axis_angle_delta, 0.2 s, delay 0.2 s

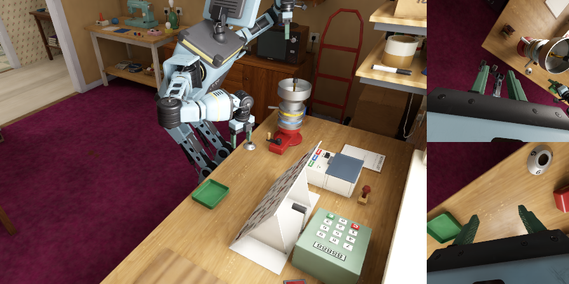R 384 -340 890, -1 -1 -100, 43 91 -1, 80. L 406 225 1207, 13 -11 -99, 26 -96 14, 36. Base. Camera 790 -1383 1687, -38 72 -58, 90 44 -3

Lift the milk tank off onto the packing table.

left position: 3.0 -2.4 -2.8; rotation: 0.09 0.33 0.94 16.1
base: 0.0 0.0 0.0
